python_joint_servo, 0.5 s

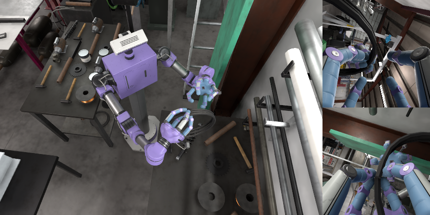R joints 69 -3 62 -111 117 -56, 636 21 1506, -31 93 19, -51 0 -86, 12, tips 0 -13 176, 23 4 176, 2 18 178, -14 -3 177. L joints 37 29 124 91 -57 -109, 604 144 1488, 62 -75 26, 63 66 41, 73, tips 0 46 179, 47 0 179, 0 -47 179, -47 0 179. Camera 975 -351 2390, -43 27 -86, 55 84 -1
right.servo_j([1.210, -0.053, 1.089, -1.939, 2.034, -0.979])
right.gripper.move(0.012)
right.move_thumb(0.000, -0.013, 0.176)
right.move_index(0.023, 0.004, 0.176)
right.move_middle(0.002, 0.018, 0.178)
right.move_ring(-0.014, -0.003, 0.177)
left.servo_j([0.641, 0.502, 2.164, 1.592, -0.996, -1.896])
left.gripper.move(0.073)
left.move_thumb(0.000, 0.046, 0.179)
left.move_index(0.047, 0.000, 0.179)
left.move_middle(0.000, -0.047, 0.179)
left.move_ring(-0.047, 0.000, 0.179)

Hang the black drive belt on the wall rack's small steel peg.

right.servo_j([1.209, -0.054, 1.092, -1.929, 2.027, -0.981])
right.gripper.move(0.000)
right.move_thumb(0.000, 0.002, 0.166)
right.move_index(-0.001, -0.015, 0.161)
right.move_middle(-0.006, -0.012, 0.157)
right.move_ring(0.011, 0.014, 0.158)
left.servo_j([0.758, 0.235, 2.041, 1.458, -1.240, -1.834])
left.gripper.move(0.055)
left.move_thumb(0.000, 0.037, 0.179)
left.move_index(0.036, 0.000, 0.179)
left.move_middle(0.000, -0.036, 0.179)
left.move_ring(-0.036, 0.000, 0.179)
